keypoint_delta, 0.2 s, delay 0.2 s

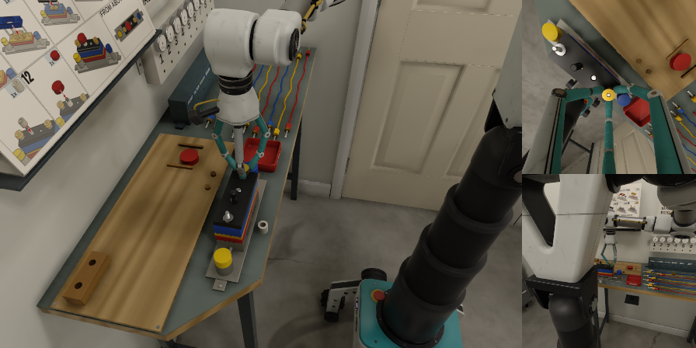R -54 553 550, 0 100 0, -1 0 100, 19, tips 0 -16 198, 14 8 199, -14 8 199. Base. Camera 663, -2 72 69, 100 3 0

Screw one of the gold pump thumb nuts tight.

R500500500506500495494500503t500499500i501501500m499501500 B500500500
